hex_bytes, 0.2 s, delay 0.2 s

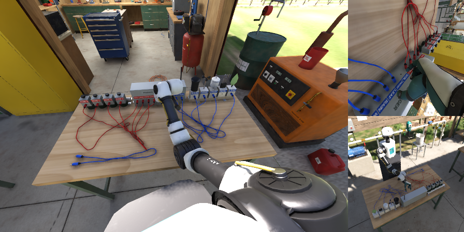R -63 515 611, 14 64 75, -93 34 -12, 42, tips 15 8 124, 15 87 125, 6 44 74, -10 41 66, -21 39 59. Base. Head -22 48. Camera 635, 0 75 66, 100 0 0

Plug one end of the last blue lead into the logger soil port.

8007F97FF800800800D218008338028017A8804800800800800800800800800800800800800800800
